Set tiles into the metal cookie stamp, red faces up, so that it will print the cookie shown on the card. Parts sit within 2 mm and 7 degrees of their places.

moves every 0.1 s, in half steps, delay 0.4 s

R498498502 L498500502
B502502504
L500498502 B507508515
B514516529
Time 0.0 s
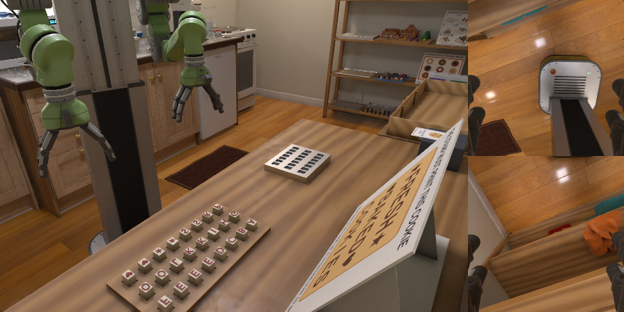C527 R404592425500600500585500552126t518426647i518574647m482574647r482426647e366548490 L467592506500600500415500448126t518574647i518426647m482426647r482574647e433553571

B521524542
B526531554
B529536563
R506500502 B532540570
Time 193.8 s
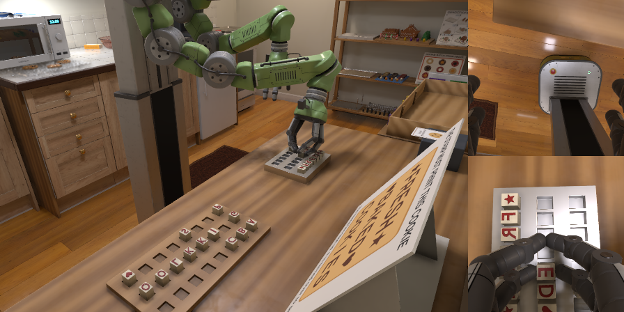C527 R545611475472588463420500560000t518494646i518507646m482516646r482483646e486557504 L537592561500600500454500411126t518574647i518426647m482426647r482574647e475553599

hold
Rt500497500i500501499m500498499r500502499
Rt500491501i500508501m500502500r500499500
Rt500487501i500513501m500504500r500497500
Rm500504500
hold
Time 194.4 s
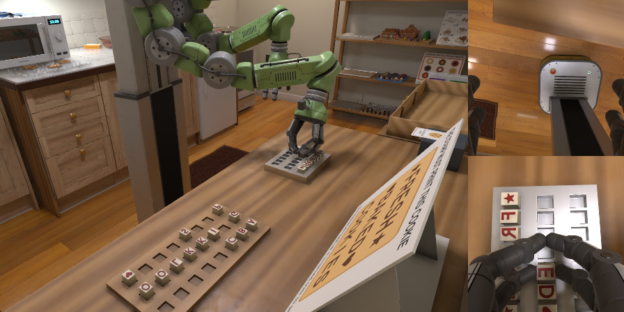C527 R545612475472588463420500560000t518494646i518507646m482516646r482483646e486558504 L537592561500600500454500411126t518574647i518426647m482426647r482574647e475553599

hold
hold
hold
hold
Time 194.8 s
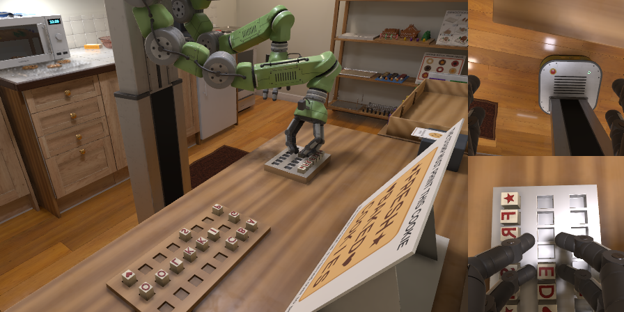C527 R545612475472588463420500560021t518481647i518518647m482519646r482481646e486558504 L537592561500600500454500411126t518574647i518426647m482426647r482574647e475553599

R498490500t500499500r500499500
R496480500
R494474496
R488472486
R476476470
R464482452
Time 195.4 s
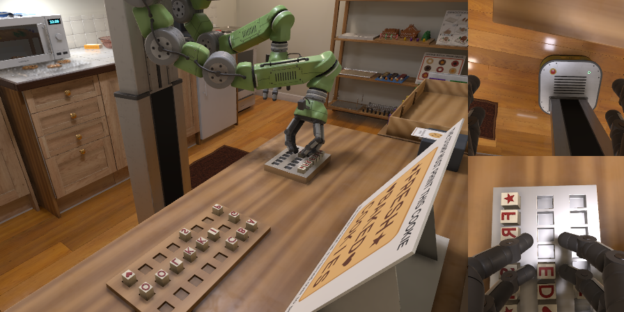C527 R545611475472588463420500560024t518480647i518520647m482520646r482480646e486557504 L537592561500600500454500411126t518574647i518426647m482426647r482574647e475553599

R450490432
R440496418
R436500412
R436500412
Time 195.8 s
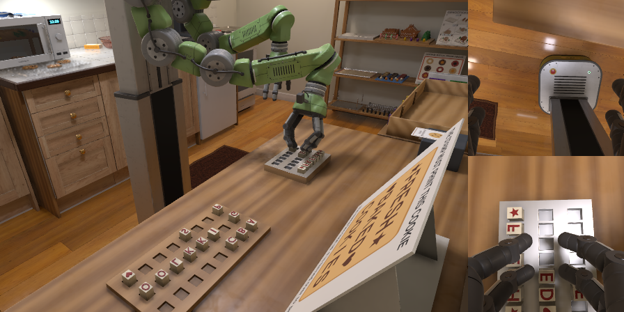C527 R543606471472588463420500560024t518479647i518520647m482520646r482480646e483556503 L537592561500600500454500411126t518574647i518426647m482426647r482574647e475553599

R436500412
R438498414
R438498414
R438498414
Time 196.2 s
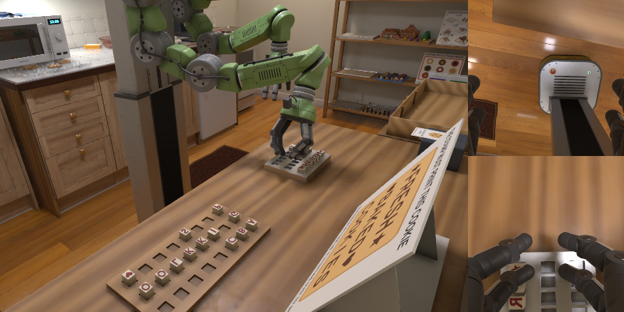C527 R531605455472589463420500560025t518479647i518520647m482520646r482480646e474559497 L537592561500600500454500411126t518574647i518426647m482426647r482574647e475553599

R436500412
R436500412
R436500414
R438498414
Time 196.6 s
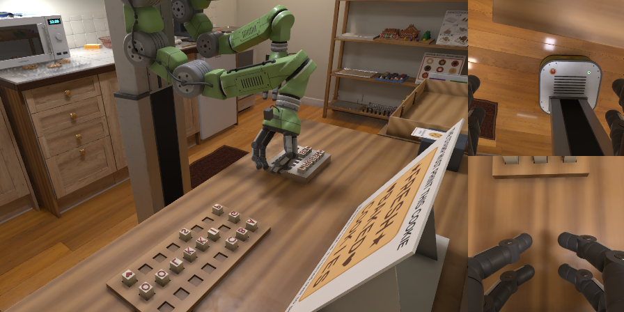C527 R517605436472589463420500560025t518479647i518520647m482520646r482479646e466562492 L537592561500600500454500411126t518574647i518426647m482426647r482574647e475553599

R438498414
R438498416
R438498414
R440498416
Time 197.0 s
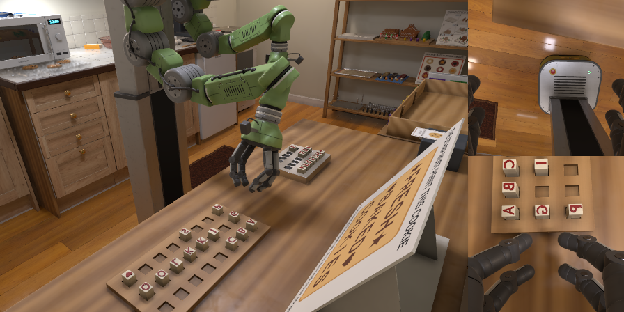C527 R503605416472589463420500560025t518479647i518520647m482520646r482479646e461563487 L537592561500600500454500411126t518574647i518426647m482426647r482574647e475553599

R444506422
R452512434
R464516452
R476514468
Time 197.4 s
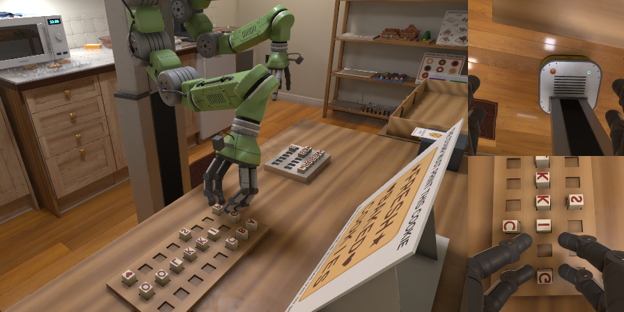C527 R489605398472589463420500560025t518479647i518520647m482520646r482479646e458563479 L537592561500600500454500411126t518574647i518426647m482426647r482574647e475553599

R490508486
hold
R500498504
hold
